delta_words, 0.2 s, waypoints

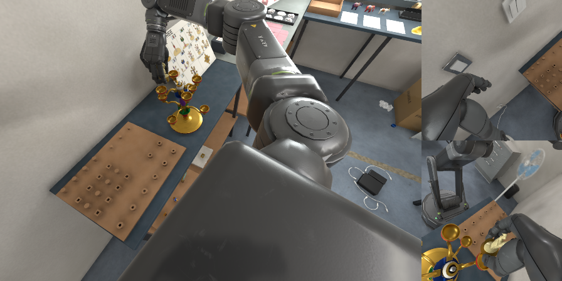R -167 398 530, -1 100 0, -18 0 -98, 22, tips 15 29 124, 24 66 125, 6 65 125, -10 43 56, -22 42 51. L -509 157 -9, 21 97 -15, 79 -26 -56, 96, tips 15 12 123, 21 -106 124, 4 -106 125, -13 -107 122, -28 -104 102. Base. Head -55 57. Camera 698, 0 84 54, 100 0 0

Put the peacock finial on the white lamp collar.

R right 31 down 3 away 33 ccw 5 tipright 1 close 15t505536483i497480492m500481491r500500500l501499501 L up 1 tipaway 0 B500500500
